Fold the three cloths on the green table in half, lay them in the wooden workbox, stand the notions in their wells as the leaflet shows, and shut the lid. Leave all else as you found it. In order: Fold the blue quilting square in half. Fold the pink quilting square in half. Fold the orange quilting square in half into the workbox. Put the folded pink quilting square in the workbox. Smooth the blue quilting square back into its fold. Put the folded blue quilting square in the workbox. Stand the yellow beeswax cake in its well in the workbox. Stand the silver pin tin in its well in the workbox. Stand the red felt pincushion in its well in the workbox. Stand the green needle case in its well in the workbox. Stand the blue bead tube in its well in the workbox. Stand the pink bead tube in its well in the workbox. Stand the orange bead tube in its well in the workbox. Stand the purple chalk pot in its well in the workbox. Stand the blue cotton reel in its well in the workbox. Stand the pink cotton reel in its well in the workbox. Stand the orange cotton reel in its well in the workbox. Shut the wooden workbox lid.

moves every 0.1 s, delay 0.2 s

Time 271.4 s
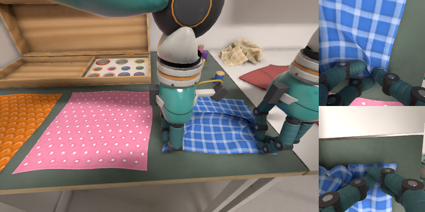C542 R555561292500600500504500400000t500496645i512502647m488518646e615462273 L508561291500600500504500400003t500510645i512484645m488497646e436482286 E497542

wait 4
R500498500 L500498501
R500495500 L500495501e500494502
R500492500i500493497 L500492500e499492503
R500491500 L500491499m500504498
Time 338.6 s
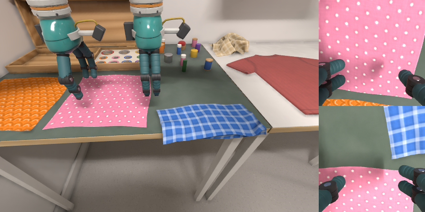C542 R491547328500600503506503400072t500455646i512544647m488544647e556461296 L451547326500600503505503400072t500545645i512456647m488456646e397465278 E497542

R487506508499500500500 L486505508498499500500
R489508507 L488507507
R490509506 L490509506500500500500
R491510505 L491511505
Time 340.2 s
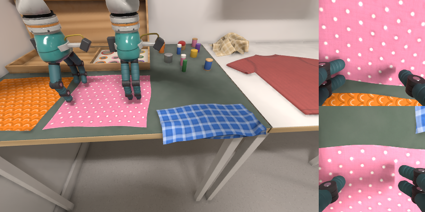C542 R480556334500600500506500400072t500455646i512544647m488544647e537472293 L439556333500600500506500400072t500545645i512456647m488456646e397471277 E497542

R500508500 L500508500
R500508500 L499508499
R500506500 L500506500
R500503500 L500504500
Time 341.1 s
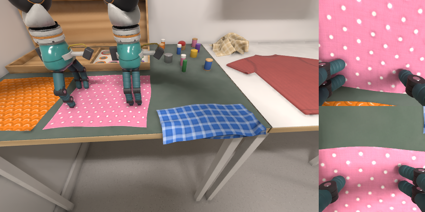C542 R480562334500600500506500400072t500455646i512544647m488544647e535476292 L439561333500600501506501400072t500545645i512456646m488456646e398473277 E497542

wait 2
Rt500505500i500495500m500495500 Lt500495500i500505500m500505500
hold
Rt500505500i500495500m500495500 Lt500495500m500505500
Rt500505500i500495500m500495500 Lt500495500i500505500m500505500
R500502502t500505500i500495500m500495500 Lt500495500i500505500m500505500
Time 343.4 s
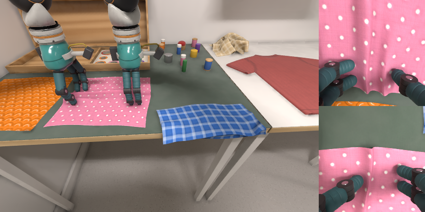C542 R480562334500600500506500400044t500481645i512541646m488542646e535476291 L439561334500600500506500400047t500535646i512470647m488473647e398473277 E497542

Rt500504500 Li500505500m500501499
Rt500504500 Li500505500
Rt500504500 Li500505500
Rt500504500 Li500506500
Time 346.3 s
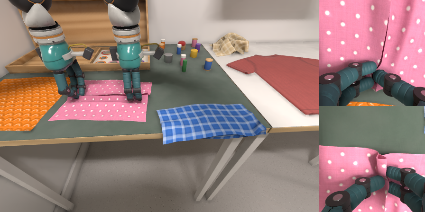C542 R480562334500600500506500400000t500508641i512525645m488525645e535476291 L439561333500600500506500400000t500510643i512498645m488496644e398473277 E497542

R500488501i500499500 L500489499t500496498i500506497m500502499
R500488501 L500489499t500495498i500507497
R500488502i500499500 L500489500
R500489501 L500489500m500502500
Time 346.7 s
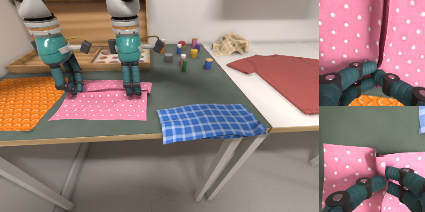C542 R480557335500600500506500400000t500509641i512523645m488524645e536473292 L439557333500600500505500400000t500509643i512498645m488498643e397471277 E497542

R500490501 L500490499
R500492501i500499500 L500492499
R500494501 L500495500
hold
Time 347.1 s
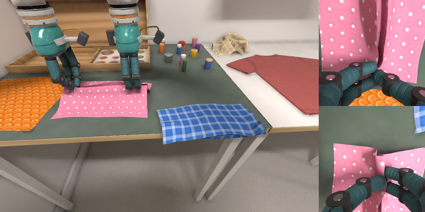C542 R480552335500600500506500400000t500509641i512523645m488524645e537470293 L439552333500600500505500400000t500509643i512498646m488499644e396468276 E497542

hold
R500500500m500499500 L500500500
R500496500 L500496500
R500492500 L500491500
R500488500 L500487500
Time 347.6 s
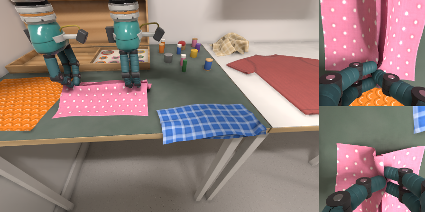C542 R480551335500600500506500400000t500509641i512522645m488523645e538469293 L439551333500600500505500400000t500509643i512498646m488499644e395468276 E497542

R500486499 L501486499
R499484500 L501485499
R499483500e500486501 L500484499
R500482500 L500482499
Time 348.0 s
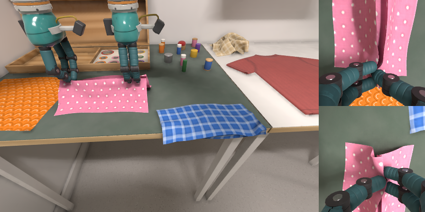C542 R480546335500600500506500400000t500509641i512522645m488523645e539467294 L439546333500600500505500400000t500509643i512498646m488499644e394465276 E497542

R500481500 L500481499
R500483498502500500500 L500484496502500500500e494487496
R500486496505500500500 L500487494505500500500
R500489495506500500500 L500490492506500501500
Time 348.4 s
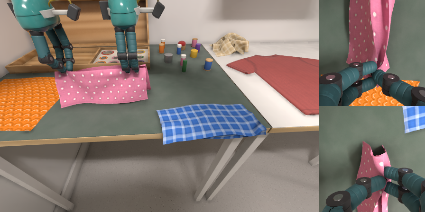C542 R480539335500600500506500400000t500509641i512522645m488523645e540461294 L439539332500600500505500400000t500509643i512498646m488499644e393462275 E497542

R500491494506500500500 L500492492506500501500
R500492495507500500500 L500493492506500500500
R500493495506500501500 L501493492506500500500
R500494495505500501500 L500494493506500500500
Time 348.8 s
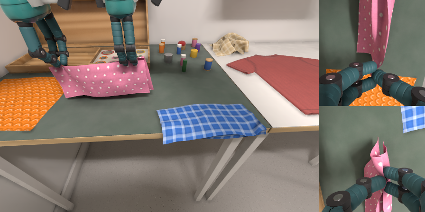C542 R480533334500600508506508401000t500509641i512522645m488523645e544455295 L439534329499600508505508400000t500509643i512498646m488499644e389457272 E497542

R500496496504500500500 L500495495504500500500
R500498498 L500498497502500500500
hold
hold
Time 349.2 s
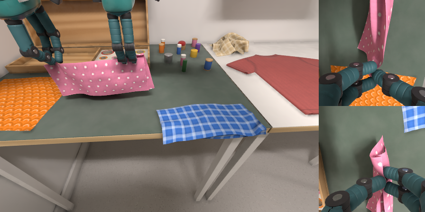C542 R480531332499599517506517402000t500509641i512522645m488523645e547451295 L439531327499599516505517402000t500509643i512498646m488499644e385455268 E497542

hold
hold
hold
hold
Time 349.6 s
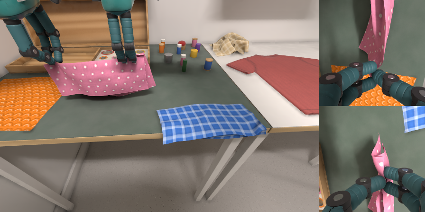C542 R480531332499599517506517402000t500509641i512522645m488523645e547451295 L439531326499599517505517402000t500509643i512498646m488499644e385455268 E497542

hold
R500504498501500500500 L500504498501500500500
R501508497502500500500 L500508497
R501510496502500500500 L499511496502500500500
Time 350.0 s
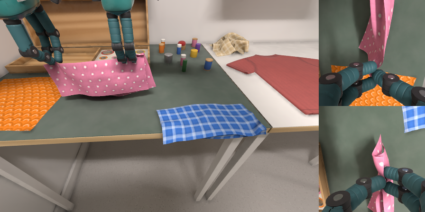C542 R480531332499599517506517402000t500509641i512522645m488523645e547451295 L439531326499599517505517402000t500509643i512498646m488499644e385455268 E497542

R500510496502500501500 L499511495502500500500
R500512494503500501500e500500500 L499512493503500500500
R501513492504500500500 L500512492504500500500
R500512489505500500500 L500512490505500500500
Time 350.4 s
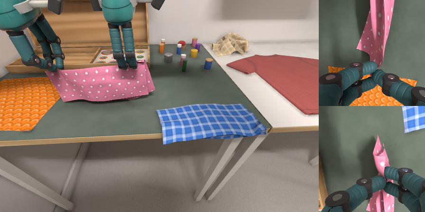C542 R480534330499598519506520402000t500509641i512522645m488523645e547452295 L439535325499598520505520402000t500509643i512498646m488499644e384456267 E497542

R500513487506500500500 L500513489506500501500
R500512487507500501500 L500513488506500501500
R500512486507500501500 L500514486507500500500
R500512485508500501500 L500513485508500500500
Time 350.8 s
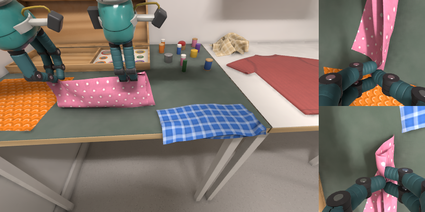C542 R480540326499596527505527404000t500509641i512522645m488523645e547452295 L439540321499596527505527404000t500509643i512498646m488499644e381459265 E497542

R499513484508500500500 L500514484508500501500
R499512485508500500500 L500514484508500501500e494509493
R500513485508500500500 L500515483509500501500e494510493
R500513484509500501500 L500514484509500500500
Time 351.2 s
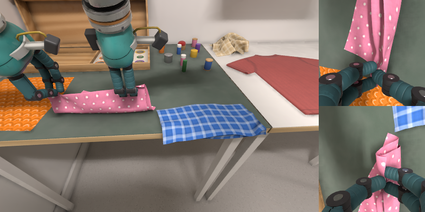C542 R480545320498593537505537407000t500509641i512522645m488523645e546453295 L439546315498593537505537407000t500509643i512498646m488499644e378463261 E497542

R500513483509500501500 L500514483508500500500
R500512484508500500500 L500512484508500501500
R500511484508500500500 L500512484509501501500i500507497
R500509483508500500500 L500510484508501501500
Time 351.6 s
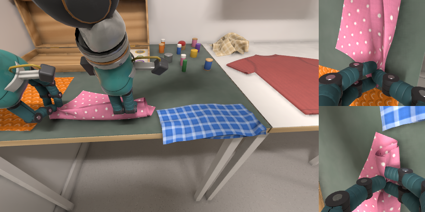C542 R480550313497587549505549413000t500509641i512522645m488523645e542456295 L438552308497587548505548413000t500509643i512498646m488499644e376468258 E497542

R500507484508500501500 L500508484508500500500
R499506485508500501500 L501507485508500500500
R500507485507500500500 L501507485507500501500i500507497
R500507486506500500500e484508495 L500507486506500501500t500496499m500502499
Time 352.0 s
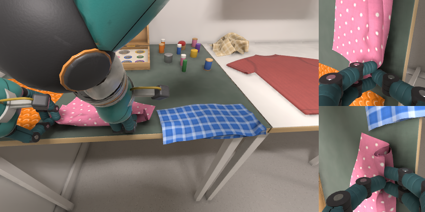C542 R480554306497581559504559419000t500509641i512522645m488523645e537460293 L438556302497581559504559419000t500509643i512499646m488499644e374475254 E497542

R500506487506500500500e485508495 L500507487506500500500
R500505488505500500500 L500507488505500500500i500505498
R500505489504500500500 L500506489504500500500t500495498m500503499
R500506490504500500500 L500506490503500500500e501508497
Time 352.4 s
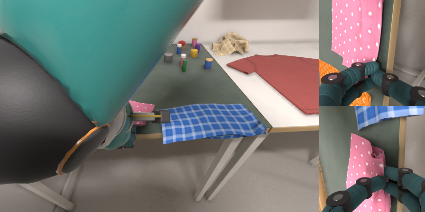C542 R480557300496575566504566425000t500509640i512522645m488523645e530464291 L438559296497575566504566425000t500507643i512501645m488499644e373482251 E497542

R500505491503500500500 L500505491503500500500i500503497e501507498
R500503494 Lt500498500i500501499m500501500e501505498
L500501498t500503501i500497500m500498501
Lm500498501
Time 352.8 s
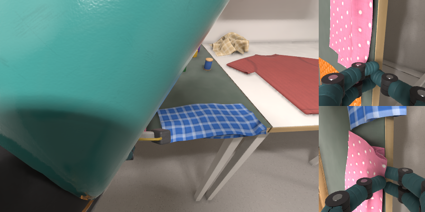C542 R480559296496571570504570429000t500509641i512522645m488523645e527468290 L439561292497571570504570429000t500507643i512501645m488499644e373486249 E497542

Lt500502501
Lm500499501
Lt500497499i500503499m500502499
Lt500493497i500506498m500505498
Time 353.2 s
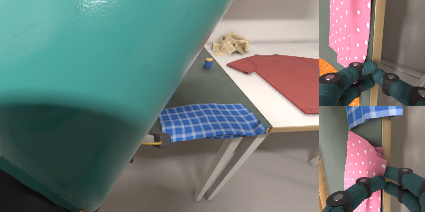C542 R480559295496571570504571429000t500509640i512522645m488523645e526468290 L438561291497571570504570429000t500509644i512498645m488497645e373486248 E497542

L500498501t500494497i500504498m500504498
L500495501498500500500t500499500i500497500m500497500
L500491501496500500500t500505502i500490502m500490502
L500489501494500500500t500507502i500488502m500489502
L500488501493500500500
L500488500493500500500
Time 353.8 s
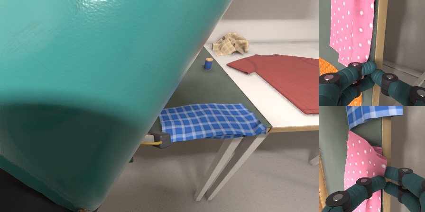C542 R480559296496571570504571429000t500509640i512522645m488523645e526468290 L439559291497573568504568427000t500508644i512496645m488495645e373484249 E497542

L500489502493500500500
L500490505493500499500
L500493508492500499500
L500501499500500500500
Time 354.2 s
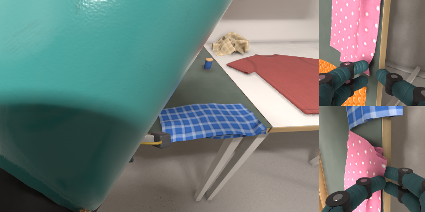C542 R480559296496571570504571429000t500509640i512522645m488523645e526468290 L439554292497579561504561421010t500514645i512487647m488487647e372477251 E497542

hold
hold
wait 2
L501500504498500500500
L503500507496500500500
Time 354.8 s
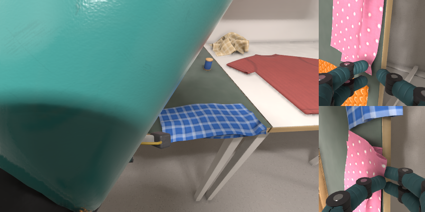C542 R480559296496571570504571429000t500509640i512522645m488523645e526468290 L439554292497580559504559420010t500514645i512487647m488487647e372476251 E497542

L505499509495500499500
L505499511495500499500
L505499512494500500500
L506499513493500500500
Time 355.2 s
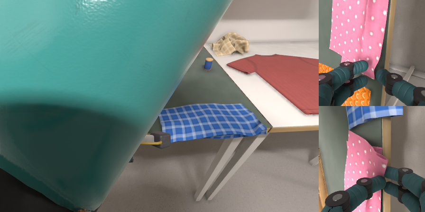C542 R480559296496571570504571429000t500509640i512522645m488523645e526468290 L440553295497584555504555416010t500514645i512487647m488487647e373475253 E497542

L507499514493499499500
L506499514492499499500
L503499514492500500500
L502499514492500500500
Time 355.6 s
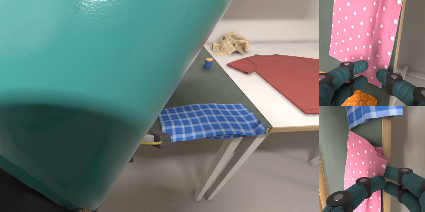C542 R480559296496571570504571429000t500509641i512522645m488523645e526468290 L443553300497589546505546411010t500514645i512487647m488487647e376473258 E497542

L500500514491500500500
L499499514491500499500e507489509
L499499514490500499500
L499499515490500499500
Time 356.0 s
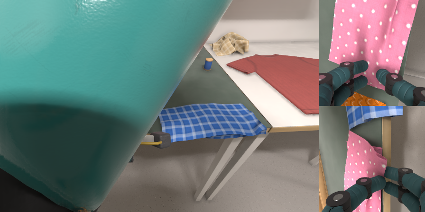C542 R480559296496571570504571429000t500509640i512522645m488523645e526468290 L443553306498594534505534406010t500514645i512487647m488487647e379470262 E497542

L499500515490500499500
L498499515491500499500
L498499515491500500500
L499499514491500500500
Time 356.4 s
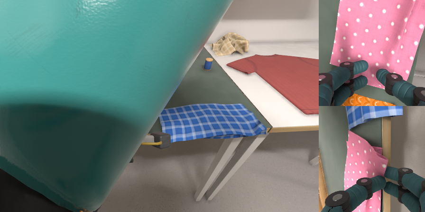C542 R480559296496571570504570429000t500509640i512522645m488523645e526468289 L443553312499598520505520402010t500514645i512487647m488487647e383466266 E497542

L500500513491500499500
L499500513492500499500
L498501513493500500500
L498503513494500500500
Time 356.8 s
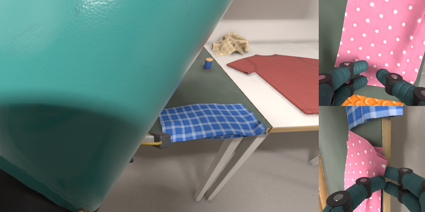C542 R480559296496571570504571429000t500509641i512522645m488523645e526468289 L443553318500600507505507400010t500514645i512487647m488487647e387467270 E497542

L498507513496500500500
L499509511
L498511508e506504504
L499511505
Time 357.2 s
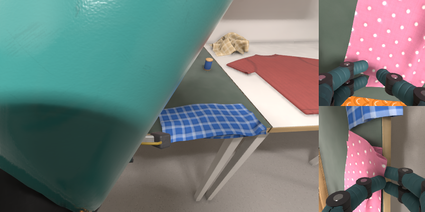C542 R480559296496571570504571429000t500509640i512522645m488523645e526468289 L442555323500600499505499400010t500514645i512487647m488487647e392469274 E497542

L499511503
L500510501
L500507500
hold
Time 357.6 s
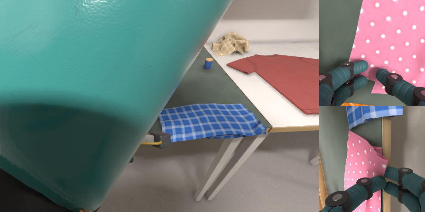C542 R480559296496571570504571429000t500509640i512522645m488523645e526468290 L442559325500600499505499400010t500514645i512487647m488487647e394471275 E497542

hold
L499498498
L499497496
L499497493
L499498490
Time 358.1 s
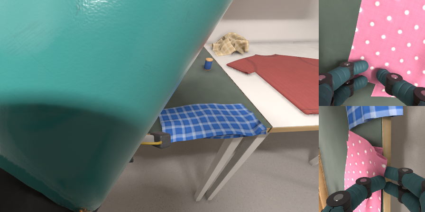C542 R480559296496571570504571429000t500509641i512522645m488523645e526468290 L442560325500600500505500400010t500514645i512487647m488487647e394472275 E497542

L498499488
L497499488
L498501489
L498502490
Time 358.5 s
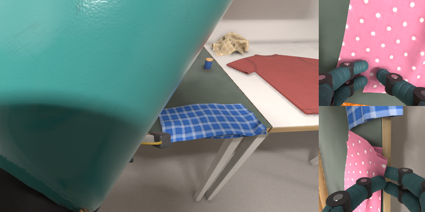C542 R480559296496571570504571429000t500509640i512522645m488523645e526468290 L441559321500600500505500400010t500514645i512487647m488487647e391471273 E497542

L499503493
L500504497
L500503499
hold
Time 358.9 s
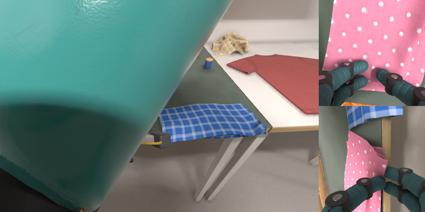C542 R480559296496571570504571429000t500509640i512522645m488523645e526468290 L440560317500600500505500400010t500514645i512487647m488487647e389470271 E497542

hold
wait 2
L499501497
L498501495i500499500
L496501493
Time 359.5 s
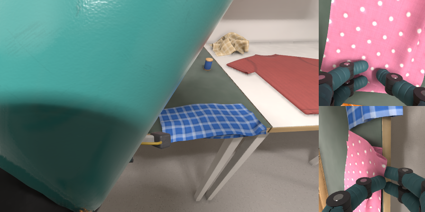C542 R480559296496571570504571429000t500509640i512522645m488523645e526468290 L440560317500600500505500400010t500514645i512487647m488487647e389471271 E497542

L495501492
L495501492
L496501492
L496501492i500501500
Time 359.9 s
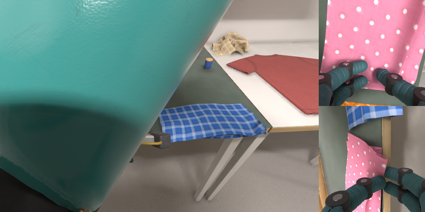C542 R480559296496571570504571429000t500509640i512522645m488523645e526468290 L439560314500600500505500400011t500514645i512486647m488487647e387470270 E497542

L496501494
L498501497
hold
hold
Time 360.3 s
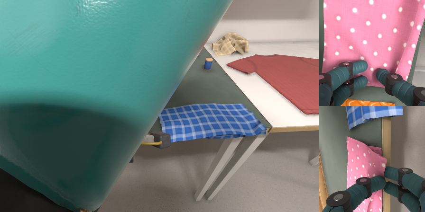C542 R480559296496571570504571429000t500509640i512522645m488523645e526468290 L437561311500600500505500400011t500514645i512486647m488487647e385470268 E497542

L499501497
L498501494m500499500
L497501492i500501500e496495497
L496501492
L496500491
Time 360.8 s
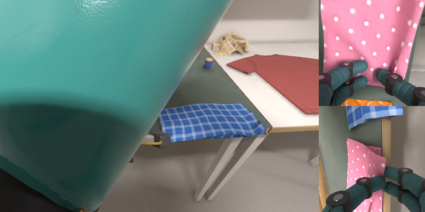C542 R480559296496571570504571429000t500509640i512522645m488523645e526468290 L437561309500600500505500400011t500514645i512486647m488487647e384470267 E497542

L497500491
L497501492
L498501494
hold
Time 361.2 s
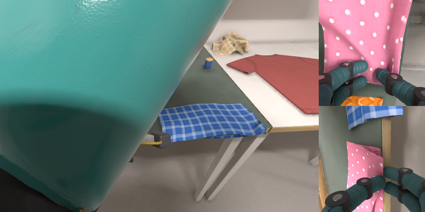C542 R480559296496571570504571429000t500509640i512522645m488523645e526468290 L435560306500600500505500400011t500514645i512487647m488486647e382468266 E497542

Lm500501500
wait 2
Rt500495503 L499500500t500500501
Rt500487503i500501500m500501500 L499499500
Rt500473505i500502501m500501501 L500498500
